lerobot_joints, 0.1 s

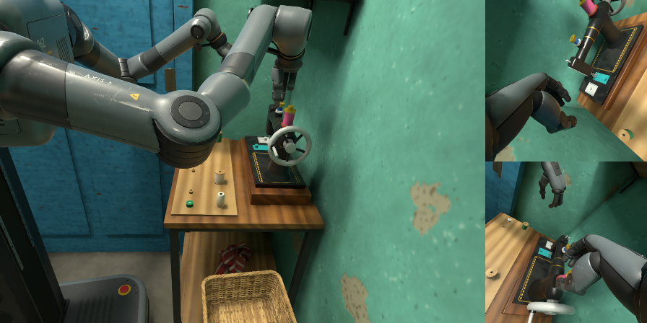R joints 67 29 -39 87 71 -76 -8, 640 42 319, 5 2 -100, 41 91 4, 34, tips 17 22 123, 26 73 125, 6 72 124, -13 40 66. L joints 21 48 -1 116 44 -87 -10, 592 352 284, 17 29 -94, -87 49 0, 31, tips 17 -22 123, 26 -70 124, 6 -71 124, -13 -40 67. Torso joints 658. Base. Camera 332 -662 548, 27 82 -50, 96 -25 10
{"right_j1.pos": 66.7, "right_j2.pos": 28.9, "right_j3.pos": -39.2, "right_j4.pos": 86.5, "right_j5.pos": 71.4, "right_j6.pos": -76.2, "right_j7.pos": -7.7, "right_grip.pos": 36, "right_thumb_x.pos": 16.8, "right_thumb_y.pos": 21.7, "right_thumb_z.pos": 123.3, "right_index_x.pos": 25.9, "right_index_y.pos": 72.6, "right_index_z.pos": 124.6, "right_middle_x.pos": 5.6, "right_middle_y.pos": 72.5, "right_middle_z.pos": 124.2, "right_ring_x.pos": -13.1, "right_ring_y.pos": 40.0, "right_ring_z.pos": 66.5, "left_j1.pos": 21.1, "left_j2.pos": 48.2, "left_j3.pos": -0.7, "left_j4.pos": 116.2, "left_j5.pos": 43.9, "left_j6.pos": -86.6, "left_j7.pos": -9.8, "left_grip.pos": 33, "left_thumb_x.pos": 17.3, "left_thumb_y.pos": -22.5, "left_thumb_z.pos": 123.5, "left_index_x.pos": 25.6, "left_index_y.pos": -70.1, "left_index_z.pos": 124.3, "left_middle_x.pos": 5.6, "left_middle_y.pos": -70.8, "left_middle_z.pos": 124.0, "left_ring_x.pos": -13.1, "left_ring_y.pos": -40.1, "left_ring_z.pos": 66.6, "t1.pos": 658.2, "forward.pos": 0.0, "left.pos": 0.0, "turn_left.pos": 0.0}

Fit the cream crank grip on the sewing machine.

{"right_j1.pos": 59.5, "right_j2.pos": 32.7, "right_j3.pos": -40.4, "right_j4.pos": 97.6, "right_j5.pos": 70.3, "right_j6.pos": -74.2, "right_j7.pos": -11.8, "right_grip.pos": 36, "right_thumb_x.pos": 16.9, "right_thumb_y.pos": 21.3, "right_thumb_z.pos": 123.3, "right_index_x.pos": 25.4, "right_index_y.pos": 72.5, "right_index_z.pos": 124.7, "right_middle_x.pos": 5.6, "right_middle_y.pos": 72.7, "right_middle_z.pos": 124.2, "right_ring_x.pos": -13.2, "right_ring_y.pos": 39.9, "right_ring_z.pos": 66.5, "left_j1.pos": 21.0, "left_j2.pos": 48.2, "left_j3.pos": -0.8, "left_j4.pos": 116.0, "left_j5.pos": 43.9, "left_j6.pos": -86.4, "left_j7.pos": -9.9, "left_grip.pos": 33, "left_thumb_x.pos": 17.2, "left_thumb_y.pos": -22.6, "left_thumb_z.pos": 123.5, "left_index_x.pos": 25.9, "left_index_y.pos": -69.7, "left_index_z.pos": 124.3, "left_middle_x.pos": 5.6, "left_middle_y.pos": -70.8, "left_middle_z.pos": 124.0, "left_ring_x.pos": -13.2, "left_ring_y.pos": -40.2, "left_ring_z.pos": 65.8, "t1.pos": 658.6, "forward.pos": 0.0, "left.pos": 0.0, "turn_left.pos": 0.0}
